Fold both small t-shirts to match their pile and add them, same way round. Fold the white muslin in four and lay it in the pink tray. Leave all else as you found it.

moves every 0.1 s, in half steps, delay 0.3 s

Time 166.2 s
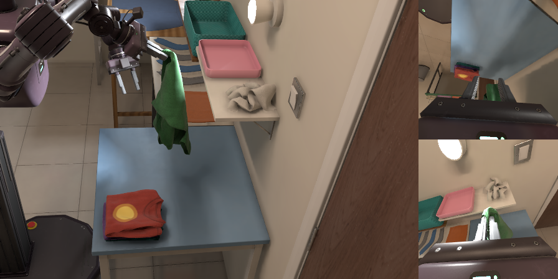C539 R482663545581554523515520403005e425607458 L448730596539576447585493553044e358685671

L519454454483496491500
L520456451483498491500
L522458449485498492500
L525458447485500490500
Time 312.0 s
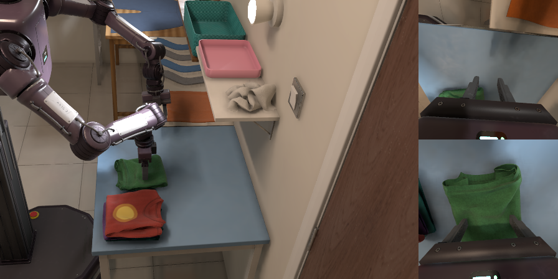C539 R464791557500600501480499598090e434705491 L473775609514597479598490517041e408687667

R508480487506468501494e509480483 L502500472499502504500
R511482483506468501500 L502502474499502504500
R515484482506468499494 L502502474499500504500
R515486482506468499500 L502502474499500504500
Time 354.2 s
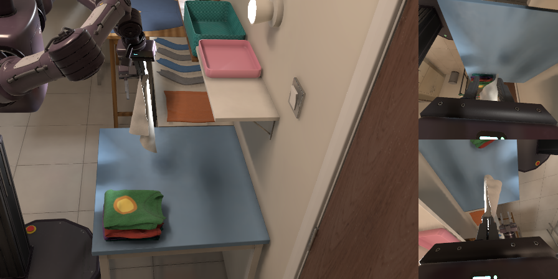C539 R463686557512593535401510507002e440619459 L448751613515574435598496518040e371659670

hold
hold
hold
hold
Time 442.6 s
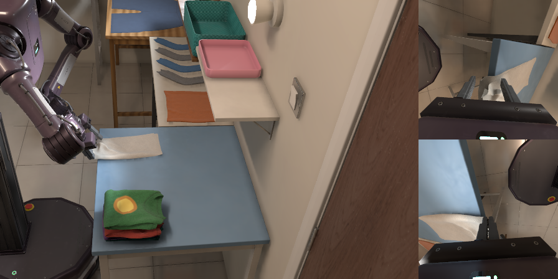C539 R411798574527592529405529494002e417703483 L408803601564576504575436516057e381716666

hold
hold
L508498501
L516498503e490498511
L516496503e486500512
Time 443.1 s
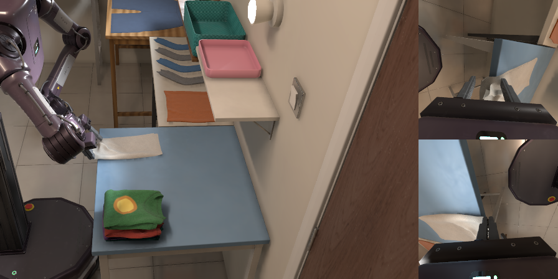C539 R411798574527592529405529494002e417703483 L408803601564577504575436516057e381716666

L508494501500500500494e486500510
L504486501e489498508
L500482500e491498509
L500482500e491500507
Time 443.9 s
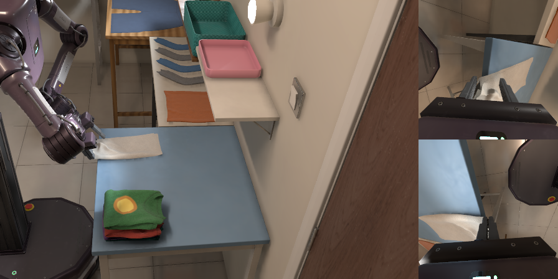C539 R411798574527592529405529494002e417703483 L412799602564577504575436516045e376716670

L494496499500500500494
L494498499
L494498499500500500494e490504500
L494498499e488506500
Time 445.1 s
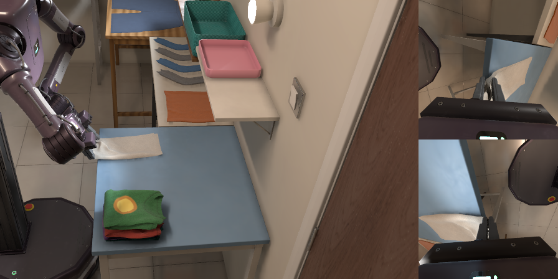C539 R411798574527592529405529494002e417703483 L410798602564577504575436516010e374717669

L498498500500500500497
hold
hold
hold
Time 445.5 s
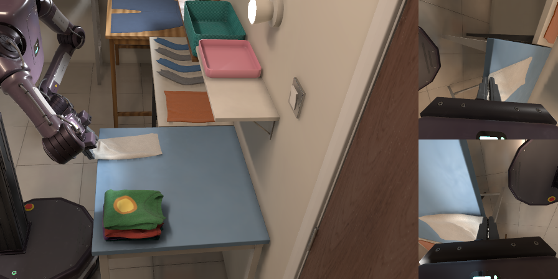C539 R411798574527592529405529494002e417703483 L409798602565576504575435516002e374717669

hold
L498500500500500500504
Le488502502
Le465508507
Le448510508
Le444510505
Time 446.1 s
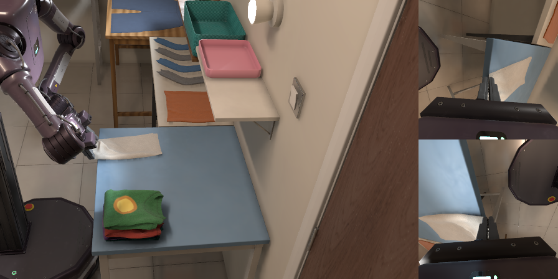C539 R411798574527592529405529494002e417703483 L409798602565576504575436516002e373717669

L498500500e445510503
Le445510501
Le443508499
R500498500 L498500500500500502500e448506498
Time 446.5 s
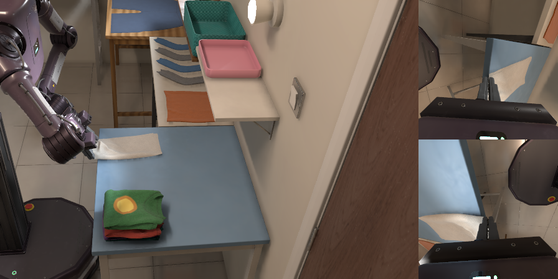C539 R411798574527592529405529494002e417703483 L409798602565576504575436516002e362720670

R500490500 L498492500499500504500e469500503
R500482500500498502500 L500484500497500508500
R504472503499498504500 L504474501496500514500
R508464503497498506500 L506466501495500519500
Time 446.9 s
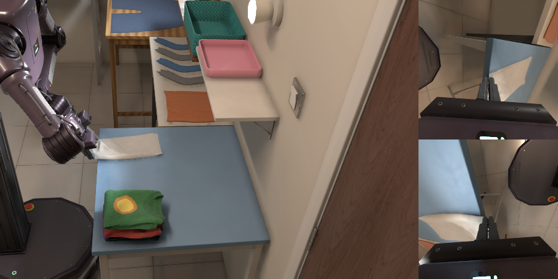C539 R411798574527592529405529494002e417703483 L409798602564577504576436516002e352721670

R510460502497496506500 L508462501493500519500
R512462502497496506500 L512462502493500517500
R515464504497496506500 L516464503495500517500
R521464505497496506500 L517466505496500515500
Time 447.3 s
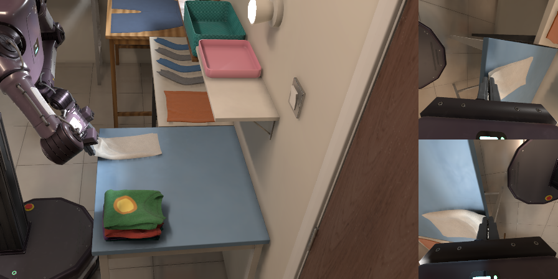C539 R412791575523593528404526492002e416702480 L410792602555584501582446518002e352717676

R525466508497498506500 L519468505496500514500
R527470508497498506500e522488516 L524470504496500512500
R529472507497496506500 L526474504496502512500
R531474507 L525478508496500512500
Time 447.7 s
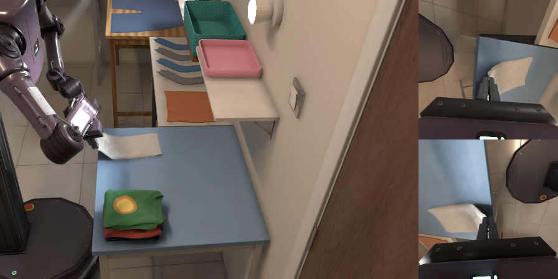C539 R417783576518594527403522489002e418701482 L415785603544590498588457520002e346714678

R533478507499498504500 L529478511498500512500
R535480508499498506500 L531480511498500510500
R537484508497496506500 L533484511498498510500
R539486510497496504500 L535488512498498510500
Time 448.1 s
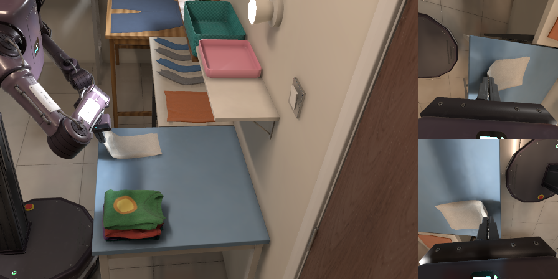C539 R423777578514595526403518486002e422698485 L420779604536593496592466521002e332722663

R539488510499498506500 L533490511498500510500
R539490510499498506500 L533490509498500510500
R539492510499496504500 L535492510496500510500
R539494510497496504500 L533494509496498510500
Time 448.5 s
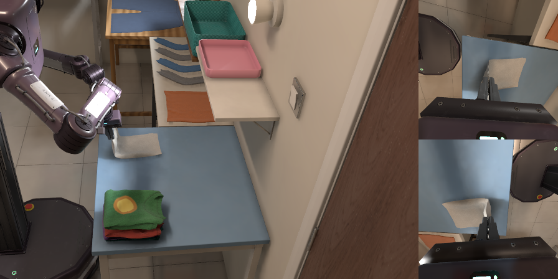C539 R432774580510596525402514484002e426696488 L428776607528596494594474522002e330730640

R539498510497498504500 L533496509499498508500
R539500512499498504500 L535500512499500508500
R539502512499498504500 L535504512499500508500
R539506510497498506500 L533504509499500508500
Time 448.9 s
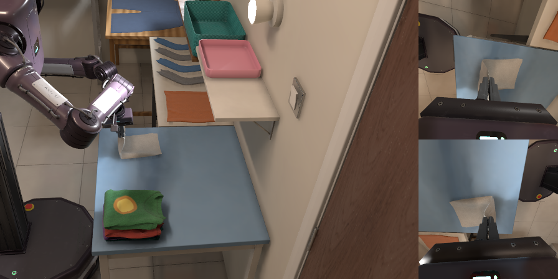C539 R441773582505597524402510481002e429694493 L435775609521597492596481523002e338732625

R537508510497496506500 L531504509499500508500
R537508510499496504500 L531508509496500510500
R537512508499498504500 L531512509496498510500
R535516508499498504500 L531512509499498508500
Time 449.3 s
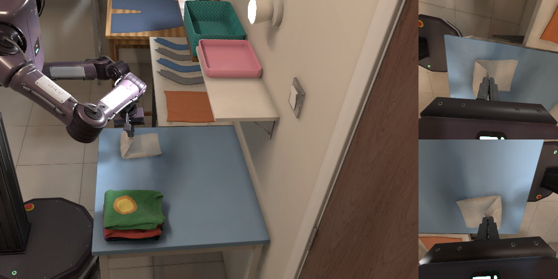C539 R450774584501597523402505479002e431693499 L443776611515598491597488523002e349733619

R533518509499496504500 L529516509499500508500
R533520509497496506500 L527520510499500508500
R531522509497498506500 L525520508499500508500
R527524508499498504500 L525522510498498510500
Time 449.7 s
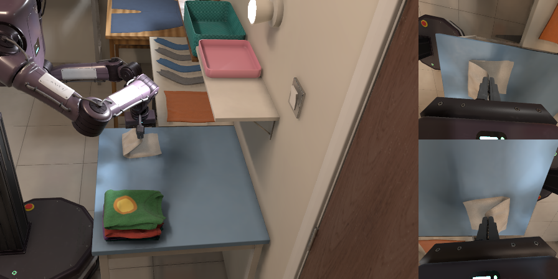C539 R459777586496597522403502477002e433693506 L451779613508599489597495524002e359732618

R525528506499498504500 L521524507496498510500
R521528505499498504500 L517526505497500508500
R516522503499498504500 L514522504499500506500
R510516502498498502500 L510514504
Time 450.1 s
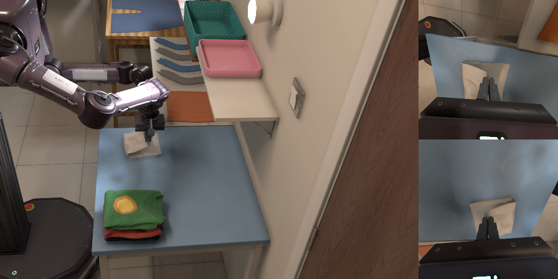C539 R466783588492597521403497475002e434693515 L457784615500599487597503524002e369730619

L502506500500500502500
R498500500500500500500
hold
hold
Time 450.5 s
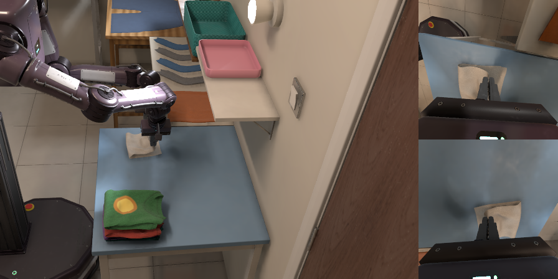C539 R469788589489597520404494473002e434693521 L460789616496599486597507524002e373729621

hold
hold
hold
R496500501
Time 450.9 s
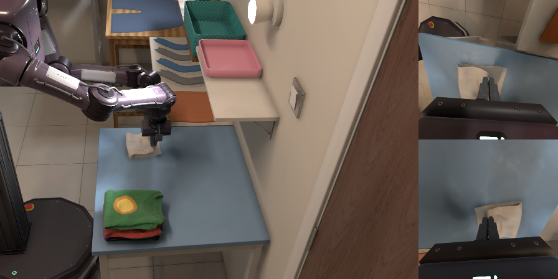C539 R469788589489597520404494474002e434693521 L460789616496599486597508524002e373729620

hold
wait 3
R500500498 L500502500
R502504500500498502500 L504506503500500502500
R504510503499498504500 L508508503499500506500
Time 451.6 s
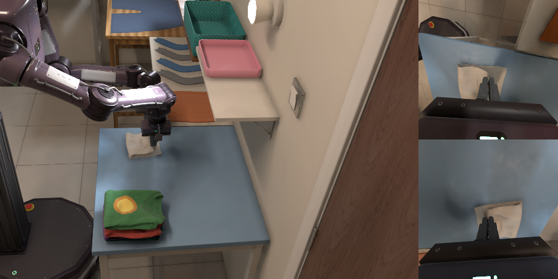C539 R469788589489597520404494474002e434693522 L460789616496599486597508524002e373729621

R504514503499498504500 L507510505499500508500
R504516501497498504500 L507512505499500506500
R504514501497496504500 L505514505499498506500
R502514502499498504500 L504516503497498506500
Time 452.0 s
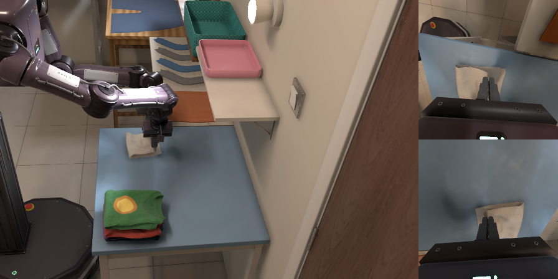C539 R470791590486597520404492472002e433693527 L461791616492599485596511524002e377728621

R500514500 L504514503
R498516498e486500552 L504514503
R498514498e483500554 L502514500
R498510498e483500546 L500512500
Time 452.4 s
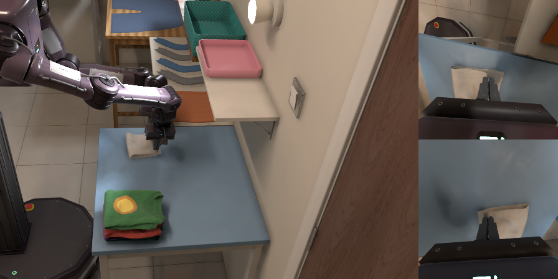C539 R472795590483597519405489471002e431693537 L463795617488598484596515525002e381726623

R496506497500498500510e486500534 L500508500500500500510
R496500497500500500507e488500526 L502502500500500500506
R496496497500500500513e491500521 L502500500500500500513
R497496495e492500513 L502498500
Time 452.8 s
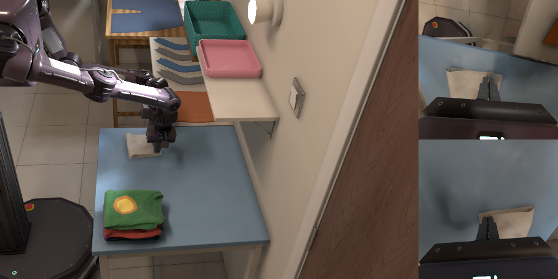C539 R473798591483597519405489471002e428692546 L464798618489598484596515525002e382726624

R498496498500500498518 L504498501502500500517
R498496498 L504496501
R498496498500500500516 L502496500500500500517
R498494498 L502498498
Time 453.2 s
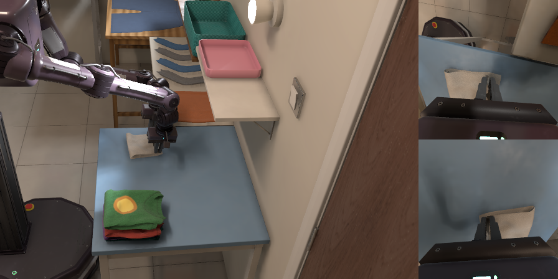C539 R474798591483597519405489471008e426692549 L465798618488598484596515525007e383726625

R496494497 L504498499
R502494500500500498500e505496495 L508496501500500498500
R508494503501500494500e507494493 L514496502501500494500
R515494504501502492500e505496497 L520498503501500492500
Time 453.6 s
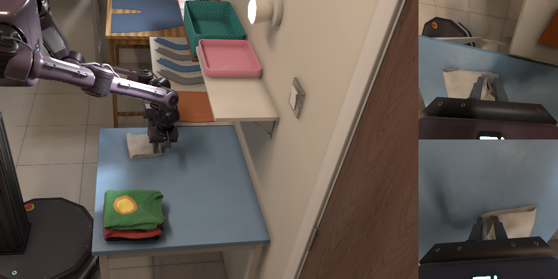C539 R475798591483597519405489471024e426692550 L466798618488598484596516525024e385725625

R521494505502504490500e502496498 L526496504502498490500
R525492508502502488500e507492495 L531492507502498488500
R525488506502502486500e510490489 L533488509502498486500
R516486499502504488500e518490477 L523484506502498488500
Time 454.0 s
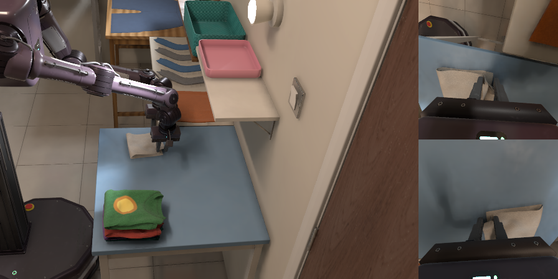C539 R479797593488597519404494472024e428691549 L471798619493599485596510525024e386724626

R509480495501504492503e519484467 L512480502500498490500
R504476490503502494500e522484461 L502480500497500493500
R500474488503502496500e519484458 L498478500497500495503
R497474483502502498500 L496476501
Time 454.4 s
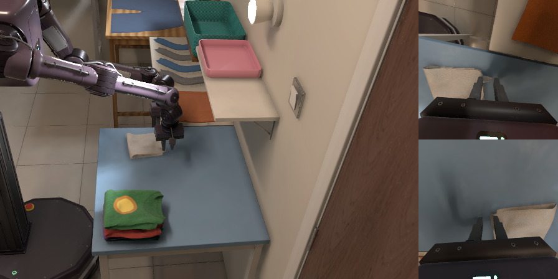C539 R484795594497598520403502474024e432687543 L476795621502599486596502527024e386724627

R495472481502502498500 L493474503496500497504
R492470476502502498500 L493472507497500495500
R488470474502502498503 L491470509497500495505
R482470471502502498500 L489468508496498497500
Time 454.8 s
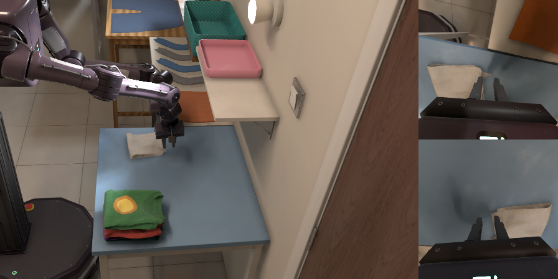C539 R485790591499598522403505476027e437683531 L476790621505598483596500527024e384725626

R478468470504502499500 L489470508
R480474473 L489476508498500498500
R485480479500502500500 L491482505
R489490490500502500500 L495490503
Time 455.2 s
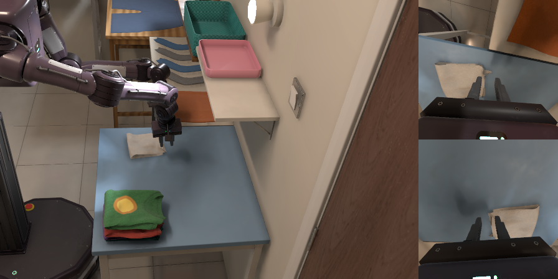C539 R482783585501597524403507477030e440679517 L474783623507598481596498528029e382726623

R494496497
L498498502
hold
E500498
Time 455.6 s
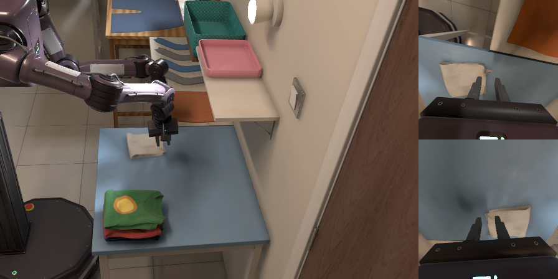C539 R480781582502597525403507478030e440678511 L473781624508598481596498527029e381727622

E500482
E500453
E500424
E500410
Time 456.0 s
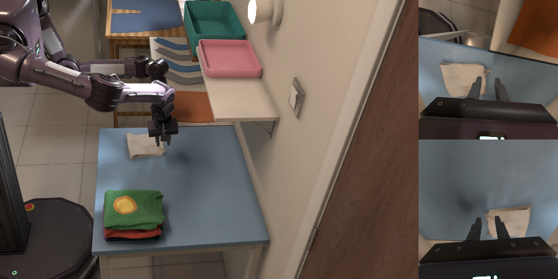C539 R480781582502597525403507478030e440678511 L473781624508598481596498528029e381727622

E500417
E500444
hold
hold
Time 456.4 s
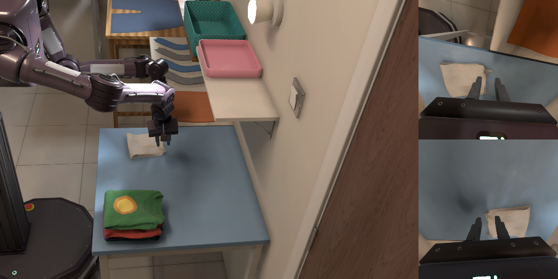C539 R480781582502597525403507478030e440678511 L473781624508598481596498528029e381727622

hold
hold
hold
hold
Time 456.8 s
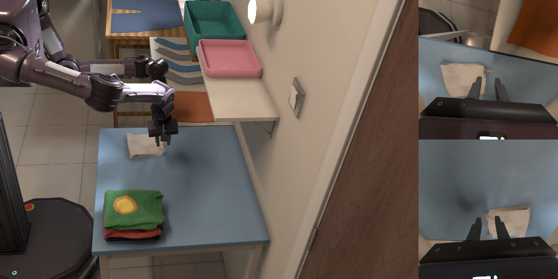C539 R480781582502597525403507478030e440678511 L473781624508598481596498528029e381727622

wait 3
R498498500498494500500 L493498495500496500500e493502493
R496498501496488499500 L485498490502488502500
R495498503494482497500 L474498484504482503500
R495500503492476497500 L468498483505478505500
R495500503490472496500 L465500480505474505500
R495500503490472496500 L467502479505474505500
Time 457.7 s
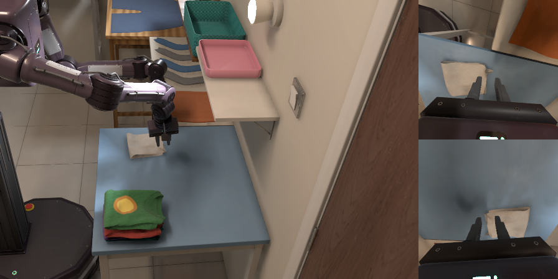C539 R479781583500597523404507472030e440677514 L471781623508598482594498533029e376728620

R497500504492472497500 L469502477505474505500
R497500504492472497500 L472502475505474507500
R495500503490472496500 L474502476505474507500
R493502503490472496500 L473502478505472505500
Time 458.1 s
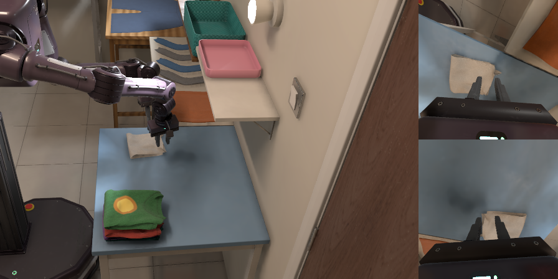C539 R479781583499599516412507453030e441675521 L464781618508599487586500551029e369731620

R493502503490472496500 L475500476505472505500
R495502503490472496500 L475502476505474507500
R495502503492472497500 L479502476505474505500
R495502503492472497500 L481504477505474505500
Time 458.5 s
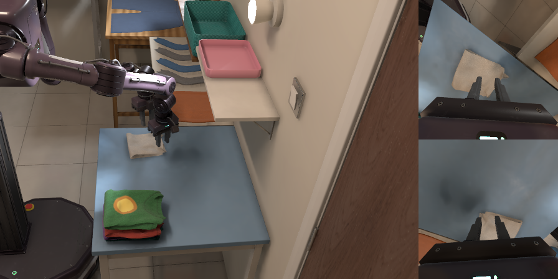C539 R479782584498600510425505434030e440674528 L459782613505600493574501568029e365732623

R495502503492472497500 L481504477505474505500
R495504503492472497500 L483502477505474505500
R493504503496470499500 L485502477504472501500
R493506503500470500500 L487504478501472494500
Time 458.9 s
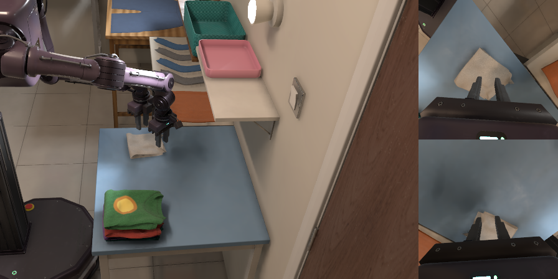C539 R478783585499600503441502419030e439673534 L455783608502600498559500581029e364732625

R496506501502472500500 L488506476501472492500
R493506503502470502500 L488508472501470494500
R495508503502470502500e492516511 L490508472501470494500
R495510505504472503500e493522509 L490510472501472494500
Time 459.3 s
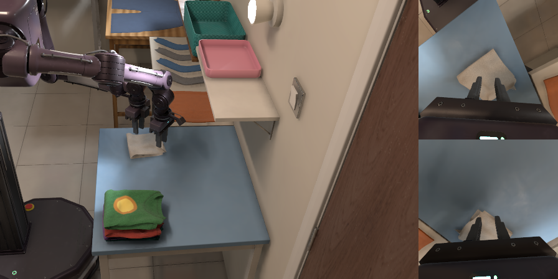C539 R477784586499600501460500408030e439673537 L452784603504600501540498592029e362733627

R493512503502472500500e493518509 L493510470501472494500
R493510503502470500500e492516511 L495512469501472494500
R493512503502470502500e490518515 L495514469501472492500
R495512503502472502500e487518516 L497512469501470492500
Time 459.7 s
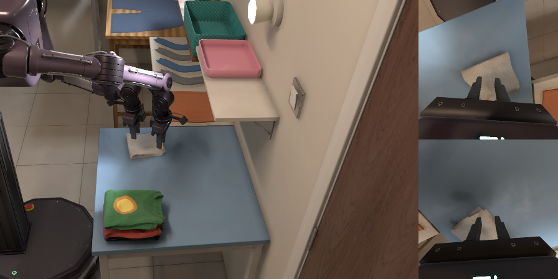C539 R477786587497600502482501402030e438675538 L450786597508600503518496598029e362732629

R493514505502472500500e489518517 L499512469499470494500
R495514503502470500500e485520516 L501514468499472494500
R496514501502470502500e482524522 L501516468501472494500
R493514503502474502500e482522522 L503514470501474494500
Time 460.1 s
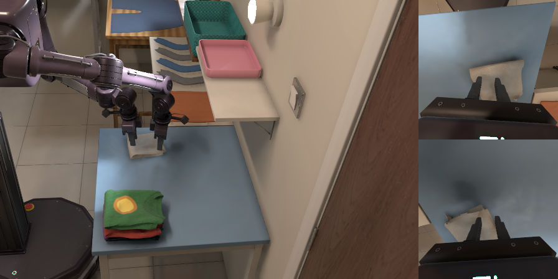C539 R476789588496600503504503400030e436679541 L450789590512599506495495600029e364732628

R493510503502478500500e487516516 L502510476501480494500
R496506501502484500500 L501506482501484496500
L500502490
hold
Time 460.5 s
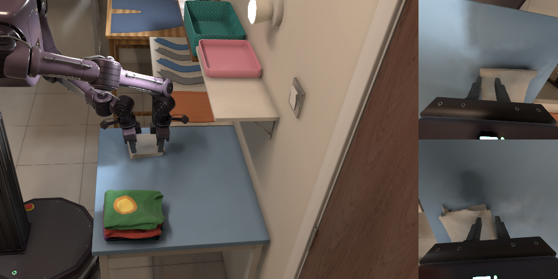C539 R476793589494600503525504403030e434682544 L450793584515599509475495597029e367731625

hold
hold
hold
R494498497
R495498495
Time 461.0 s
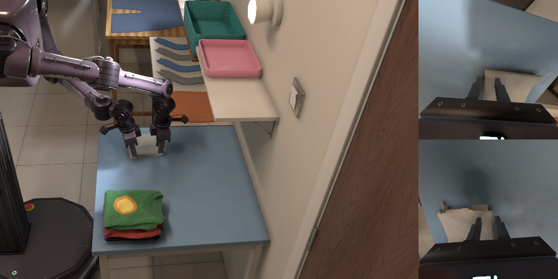C539 R476794590493600503530505405030e433683545 L451794582515598510470495595029e368731624

hold
hold
hold
R496500499 L498502500
R496504499 L498504500
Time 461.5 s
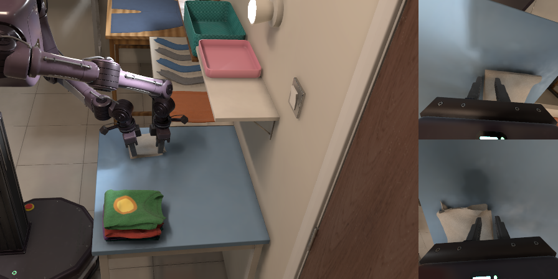C539 R475794589493600503530505405030e434683544 L451794582515598510470495595029e368731624

R496508499 L498508500
R494510499 L500512500
R494512499 L498514500
R496514499 L498512500
R496514499 L498512500
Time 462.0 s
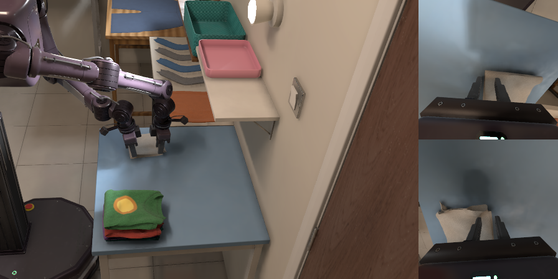C539 R475795590493600503530505405030e432684545 L451795582515598510470495595029e368731623

R496512501 L498512502
R496508501 L498510502
R494504499 L498506500
R496500497
